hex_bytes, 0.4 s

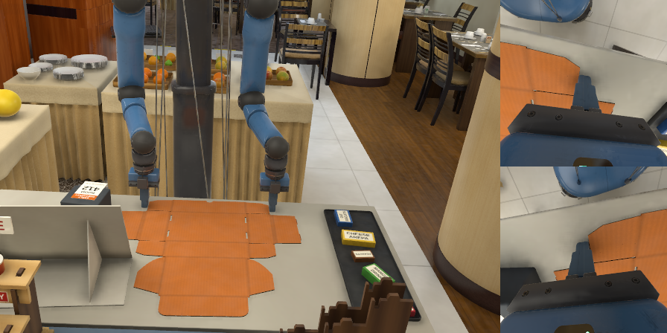R -301 851 1420, -1 100 0, 100 1 4, 0. L 130 851 1439, 1 100 0, 100 -1 4, 0. Base. Camera 1643, 3 44 90, 100 -6 0

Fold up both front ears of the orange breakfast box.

7FB80778D800800800FF87F97F3781800800800FEF801801803
